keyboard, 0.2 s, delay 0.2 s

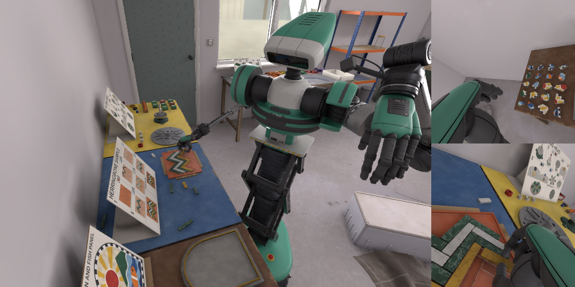R -183 816 1148, -16 98 -7, -91 -12 39, 4, tips 18 33 107, 19 58 108, 7 45 63, -10 43 56, -22 42 51. L 331 273 374, 0 100 0, 42 0 91, 96, tips 15 12 123, 21 -106 124, 4 -106 125, -13 -107 122, -28 -104 102. Base. Camera 837, 2 55 84, 100 -3 0

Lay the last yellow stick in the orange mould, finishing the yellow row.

R> a2 f5 w1 x3
